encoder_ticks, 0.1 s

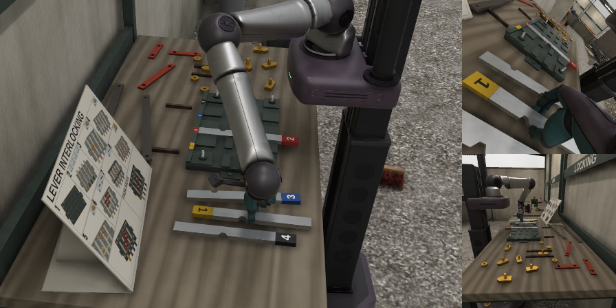R joints -36 88 56 79 115 -91 22, 244 365 22, 0 0 -100, -9 -100 0, 24, tips 15 27 124, 23 67 125, 6 67 125, -10 40 62, -21 40 56. Torso joints 846. Base. Camera 331 1357 951, -2 -80 -60, -100 -1 5
1642,3052,2682,2945,3356,1014,2297,24,15,27,124,23,67,125,6,67,125,-10,40,62,-21,40,56,846,0,0,2048

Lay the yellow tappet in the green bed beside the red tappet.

1668,2979,2701,3026,3345,983,2251,10,18,54,114,21,53,121,6,54,120,-10,40,59,-21,39,55,846,0,0,2048
